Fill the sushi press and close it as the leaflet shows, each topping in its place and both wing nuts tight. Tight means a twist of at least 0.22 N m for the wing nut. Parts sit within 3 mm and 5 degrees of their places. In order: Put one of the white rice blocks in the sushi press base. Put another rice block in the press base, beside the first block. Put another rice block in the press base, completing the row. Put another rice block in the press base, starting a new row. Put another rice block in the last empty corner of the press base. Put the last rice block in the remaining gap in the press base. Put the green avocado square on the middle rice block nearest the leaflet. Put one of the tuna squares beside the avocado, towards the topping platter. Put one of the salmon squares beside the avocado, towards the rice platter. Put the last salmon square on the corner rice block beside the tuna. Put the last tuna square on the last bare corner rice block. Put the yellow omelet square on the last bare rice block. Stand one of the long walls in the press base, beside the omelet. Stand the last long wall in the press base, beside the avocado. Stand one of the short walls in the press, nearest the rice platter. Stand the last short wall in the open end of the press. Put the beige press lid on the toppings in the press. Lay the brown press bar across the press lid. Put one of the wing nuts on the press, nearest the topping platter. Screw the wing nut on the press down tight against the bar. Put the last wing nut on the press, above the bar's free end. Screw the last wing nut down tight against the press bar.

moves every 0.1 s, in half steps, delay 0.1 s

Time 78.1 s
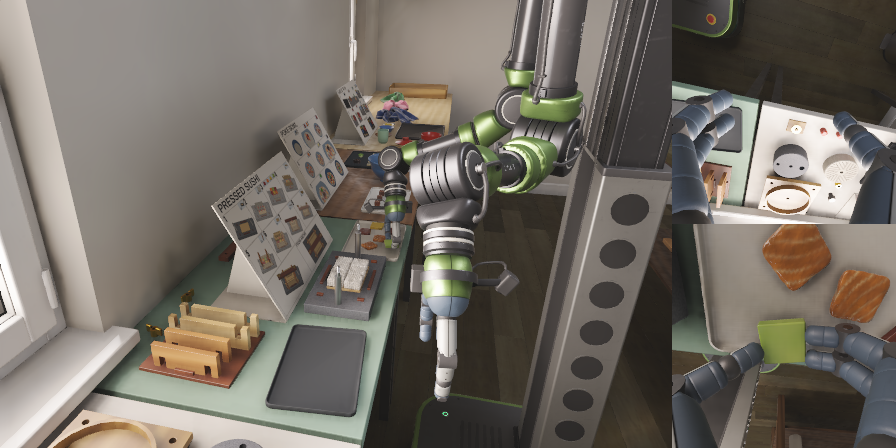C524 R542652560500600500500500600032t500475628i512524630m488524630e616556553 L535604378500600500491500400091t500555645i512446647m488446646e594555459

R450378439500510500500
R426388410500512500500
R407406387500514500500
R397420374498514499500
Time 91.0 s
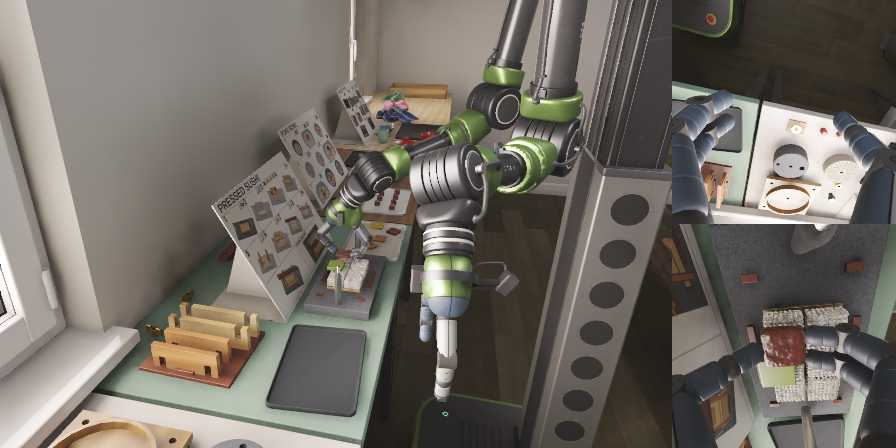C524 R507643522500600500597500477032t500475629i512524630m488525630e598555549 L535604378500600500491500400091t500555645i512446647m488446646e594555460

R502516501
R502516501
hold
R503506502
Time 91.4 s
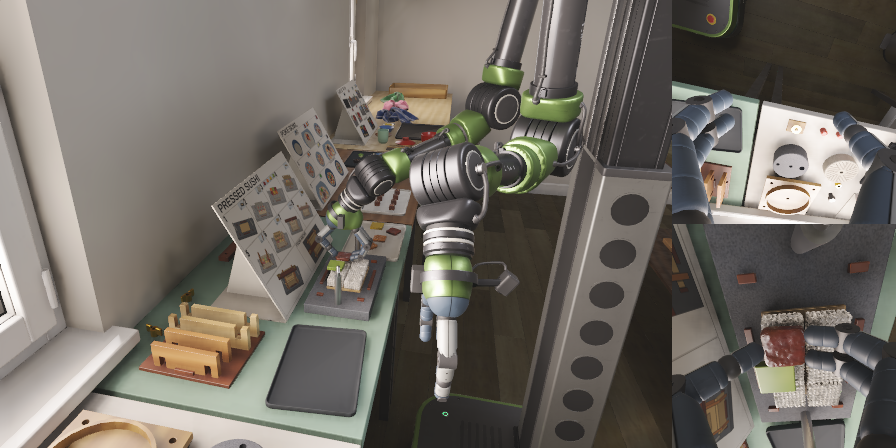C524 R507646522500600500597500477032t500475629i512524630m488525630e597555548 L535604378500600500491500400091t500555645i512446647m488446646e594555460

Rt500504499i500496498
hold
hold
Rt500502499i500498499m500498499
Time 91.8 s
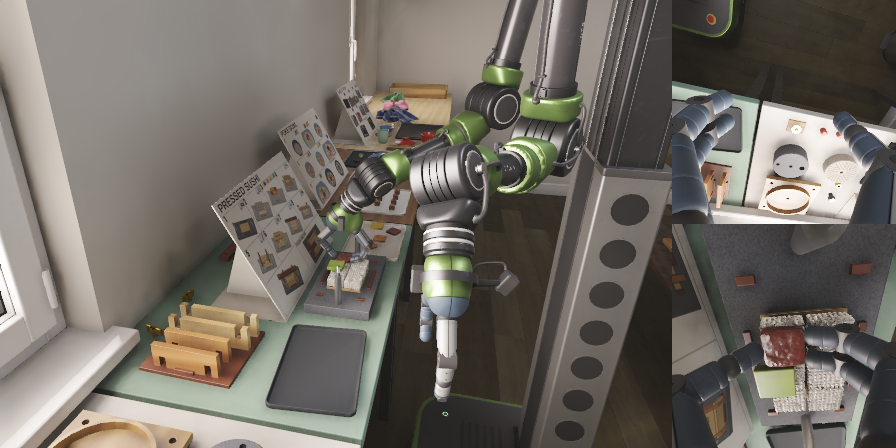C524 R507646522500600500597500477032t500475629i512524630m488524630e597555548 L535604378500600500491500400091t500555645i512446647m488446646e594555460

Rt500501500i500500501m500501500
Rt500499500i500502501m500502500
Rt500498499i500503500m500503500
Rt500496500i500504500m500504500
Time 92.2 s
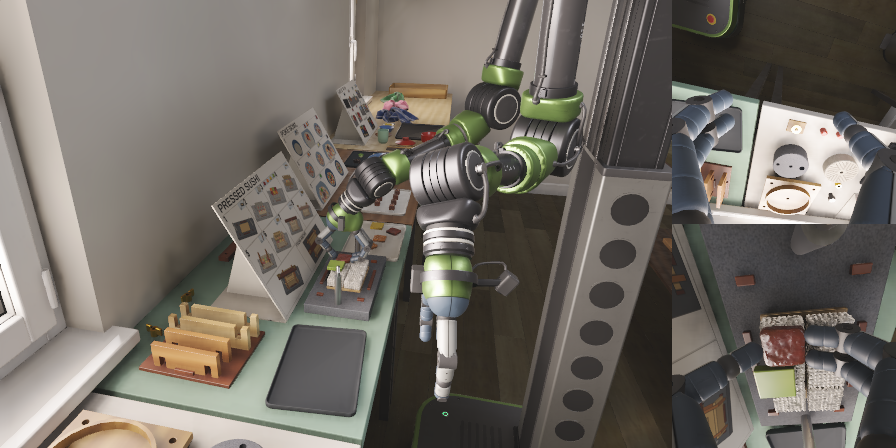C524 R507646522500600500597500477035t500473629i512525631m488526630e597555548 L535604378500600500491500400091t500555645i512446647m488446646e594555460

Rt500495500i500506500m500505500
hold
Rt500497500i500503500
hold
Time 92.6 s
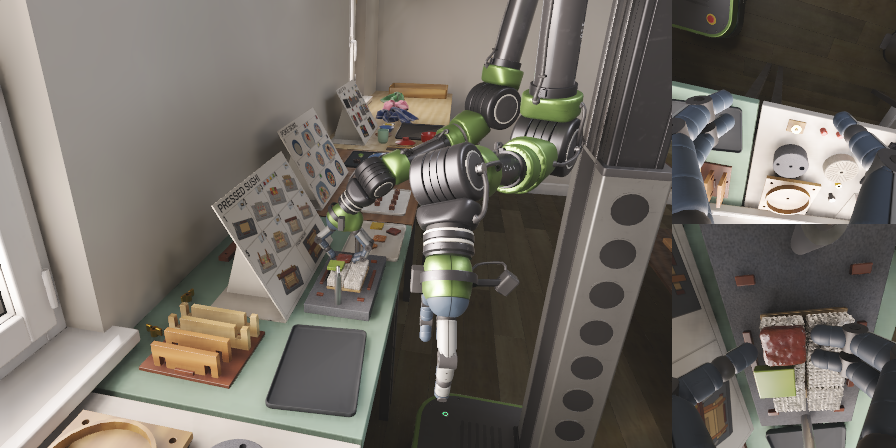C524 R507646522500600500597500477045t500468629i512531630m488531630e597555548 L535604378500600500491500400091t500555645i512446647m488446646e594555460

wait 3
R503492499
R503482499
R506462506500504500500
R510440518500514500500
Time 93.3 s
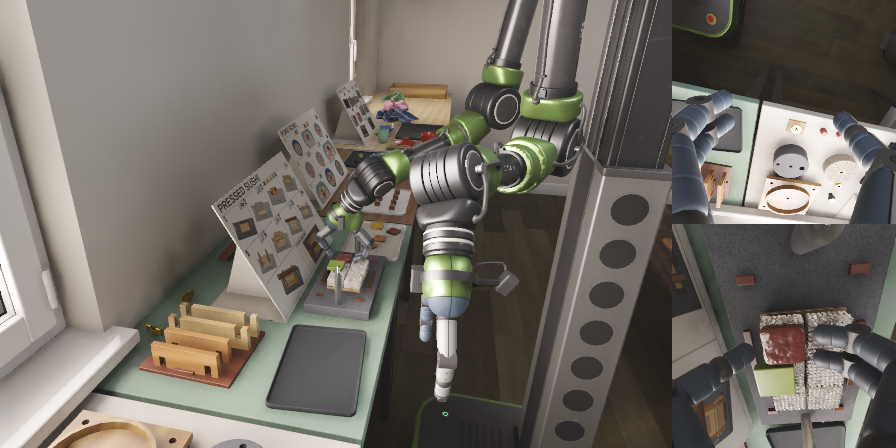C524 R507645522500600500597500477046t500468629i512531630m488531630e598555549 L535604378500600500491500400091t500555645i512446647m488446646e594555460

R524434550500530500500
R543444592500548500500
R561464631500560500500
R574486655500568500500
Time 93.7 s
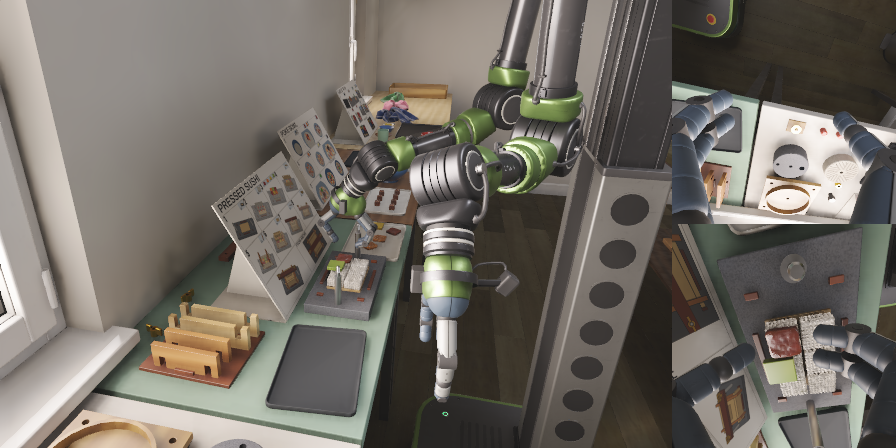C524 R511635530500600500592500460046t500468629i512531630m488531630e607556553 L535604377500600500491500400091t500555645i512446647m488446646e594555460

R577510662502570501500
R574538655502570501500
R561560626503562499500
R541574586503548499500
